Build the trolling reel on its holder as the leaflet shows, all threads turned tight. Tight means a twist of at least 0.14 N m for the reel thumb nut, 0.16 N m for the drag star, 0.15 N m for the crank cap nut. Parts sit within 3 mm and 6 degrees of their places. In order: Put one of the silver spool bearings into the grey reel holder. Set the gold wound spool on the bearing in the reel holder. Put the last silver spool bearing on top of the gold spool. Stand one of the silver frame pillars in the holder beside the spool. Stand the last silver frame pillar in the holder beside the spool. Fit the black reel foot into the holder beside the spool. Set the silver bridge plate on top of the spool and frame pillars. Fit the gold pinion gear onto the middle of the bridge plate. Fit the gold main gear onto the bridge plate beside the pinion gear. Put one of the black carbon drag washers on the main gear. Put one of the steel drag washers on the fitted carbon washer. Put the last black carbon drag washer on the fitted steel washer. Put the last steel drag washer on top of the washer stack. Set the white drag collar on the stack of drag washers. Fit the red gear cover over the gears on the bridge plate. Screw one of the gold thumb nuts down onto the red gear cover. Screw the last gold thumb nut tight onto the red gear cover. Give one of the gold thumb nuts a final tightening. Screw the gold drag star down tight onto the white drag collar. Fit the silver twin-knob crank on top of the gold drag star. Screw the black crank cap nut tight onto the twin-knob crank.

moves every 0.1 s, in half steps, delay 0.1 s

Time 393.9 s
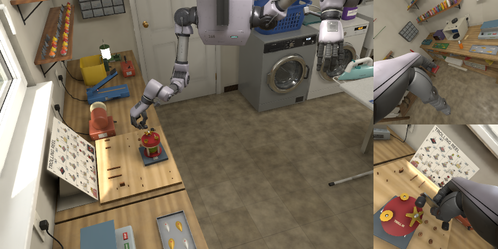C536 R422732573500600500408500462000t515539623i521554625m505555624r488543556l472540551e474709655 L609622505500600500524500597096t515512623i526395624m505394625r484394622l460398603e637567605

R541510487500498500500
R521520493
R508514497
hold
hold
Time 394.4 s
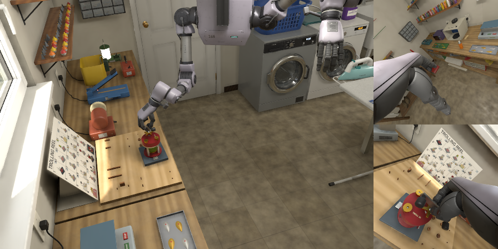C536 R430735571500600500408500461000t515539623i521554625m505555624r488543556l472540551e484709652 L609622505500600500524500597096t515512623i526395624m505394625r484394622l460398603e637567606

hold
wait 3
R498492500
R498480500
R498466500
R496460500500496500500
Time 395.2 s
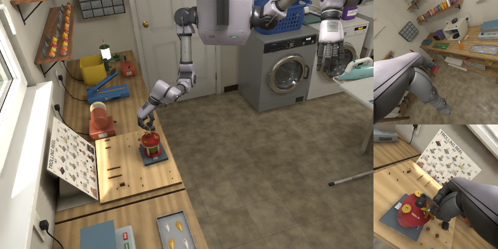C536 R430732571500600500408500461000t515539623i521554625m505555624r488543556l472540551e484709652 L609622505500600500524500597096t515512623i526395624m505394625r484394622l460398603e637567606

R481478508504486503500
R464502518509478507500
R455520524511472509500
R451530524509468511500
R449536526510466513500
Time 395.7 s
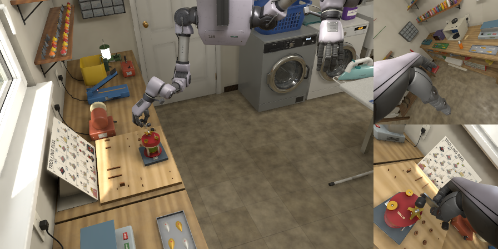C536 R421731575494600506417498445000t515539623i521554625m505555624r488543556l472540551e476710655 L609622505500600500524500597096t515512623i526395624m505394625r484394622l460398603e637567606

R451540528508466513500
R449542526508468513500
R449544528506468513500
R449546528506468513500
R451550528504468516500
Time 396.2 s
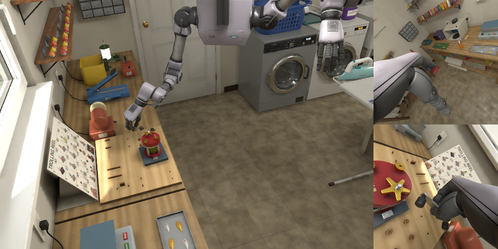C536 R407742582479597509439494421000t515539623i521554625m505555624r488543556l472540551e463710670 L609622505500600500524500597096t515512623i526395624m505394625r484394622l460398603e637567606

R451554526502466516500
R451560530504466514500
R455558526502472514500
R460558521499476512500
R470554518499480510500
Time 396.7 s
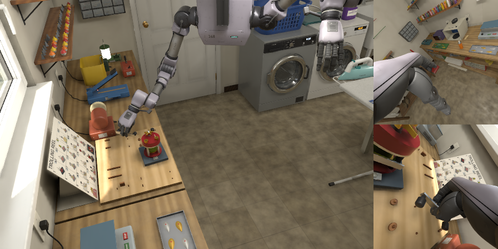C536 R393758589464593504465490407000t515539623i521554625m505555624r488543556l472540551e453707683 L609622505500600500524500597096t515512623i526395624m505394625r484394622l460398603e637567606

R479546513501486506500
R489536507500492502500
R494526503498496502500
R498514502
hold
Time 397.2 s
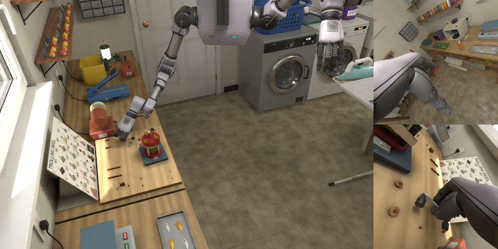C536 R389768592460592500475489404000t515539623i521554625m505555624r488543556l472540551e452706683 L609622505500600500524500597096t515512623i526395624m505394625r484394622l460398603e637567606

hold
hold
Rt502507498i500495499m500497499
hold
hold
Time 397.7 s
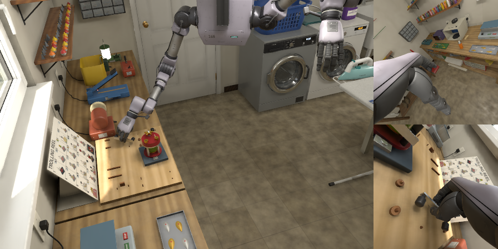C536 R389768592460592500475489404000t516539623i521554625m505554624r488543556l472540551e452706683 L609622505500600500524500597096t515512623i526395624m505394625r484394622l460398603e637567606

hold
R502510498500498498500
R502520498498496496500t501508498i500494498m500497499
R502524498498494496500
R500522500498496496500
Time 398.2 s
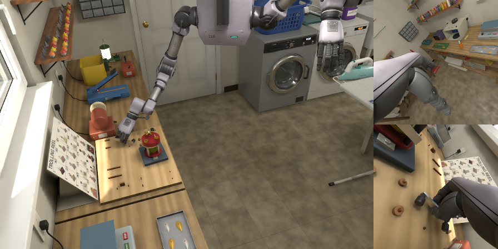C536 R389771592462592498476488404000t516539623i521554625m505554624r488543556l472540551e452706683 L609622505500600500524500597096t515512623i526395624m505394625r484394622l460398603e637567606

R500512500498498496500t501509497i499493498m500496499
hold
hold
hold
Rt501505499i500498499m500498499
Rt500501500i500501500m500501500
